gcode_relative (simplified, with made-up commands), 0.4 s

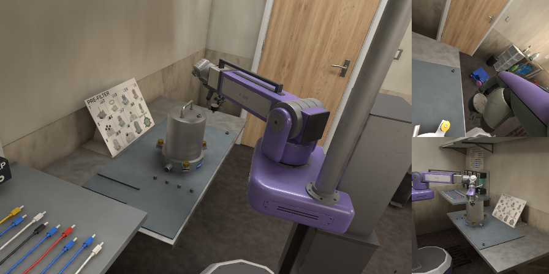R 381 -478 985, 1 0 -100, -71 -71 -1, 36, tips 14 20 122, 24 70 123, 6 71 123, -8 29 64, -17 31 57. Base. Camera 194 845 1555, 13 -86 -49, -96 -23 14

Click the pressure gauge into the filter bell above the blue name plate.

G91 G1 X26.8 Y86.7 Z48.9 A0.0 B-0.1 C-0.5 S20.8
